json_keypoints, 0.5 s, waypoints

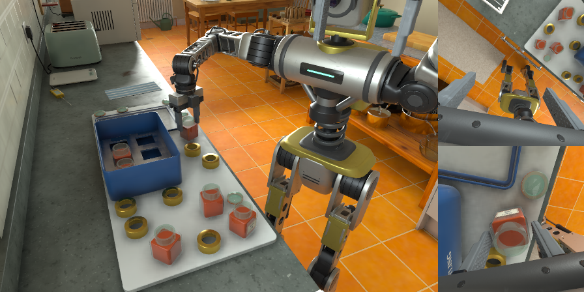R 218 -397 67, -1 0 -100, -100 4 1, 64. L 370 163 480, 0 0 -100, 0 -100 0, 110. Base. Camera 878 343 615, -62 -56 -54, -67 74 -1
{"right": {"points": [218.8, -397.1, 187.2, 259.9, -398.4, 66.8, 175.5, -395.1, 67.6]}, "left": {"points": [369.5, 162.9, 600.5, 369.7, 97.7, 480.5, 369.4, 227.7, 480.4]}, "base": [0.0, 0.0, 0.000]}

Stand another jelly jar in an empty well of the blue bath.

{"right": {"points": [217.0, -397.0, 181.2, 259.9, -398.3, 61.4, 175.5, -395.2, 61.0]}, "left": {"points": [369.2, 163.1, 600.4, 369.4, 97.9, 480.5, 369.2, 227.9, 480.4]}}
